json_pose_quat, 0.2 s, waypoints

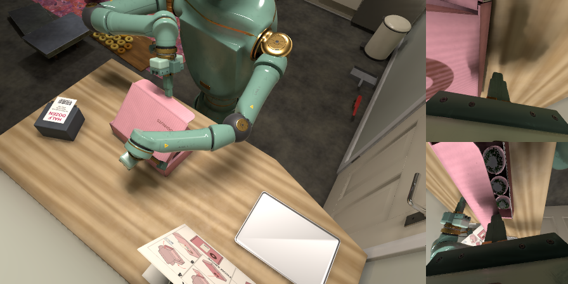R 413 32 191, 34 32 -88, -94 4 -35, 0. L 631 68 57, -1 -38 -93, 100 -3 0, 0. Base. Camera 832 487 873, -45 -27 -85, -62 78 8
{"right": {"position": [0.413, 0.032, 0.191], "rotation": [0.243, -0.694, 0.677, -0.010], "gripper": 0.000}, "left": {"position": [0.631, 0.068, 0.057], "rotation": [0.134, 0.703, 0.684, -0.140], "gripper": 0.000}, "base": [0.000, 0.000, 0.000]}

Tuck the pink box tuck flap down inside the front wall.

{"right": {"position": [0.403, 0.033, 0.172], "rotation": [0.248, -0.694, 0.676, -0.014]}, "left": {"position": [0.613, 0.050, 0.055], "rotation": [0.146, 0.701, 0.681, -0.153]}, "base": [0.000, 0.000, 0.001]}
